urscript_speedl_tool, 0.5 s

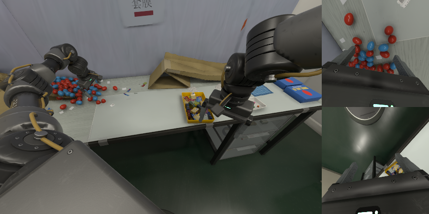R 197 353 274, 0 100 0, -83 0 56, 110. L -438 500 690, -8 94 34, -34 29 -89, 110. Camera 595, 0 69 72, 100 0 0

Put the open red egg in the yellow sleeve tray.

speedl(in_tool([0.000, 0.000, 0.000, 0.00, 0.00, 0.00]), a=5) # right
rq_move(0) # right
speedl(in_tool([0.007, 0.005, 0.006, -0.07, 0.02, -0.03]), a=5) # left
rq_move(93) # left
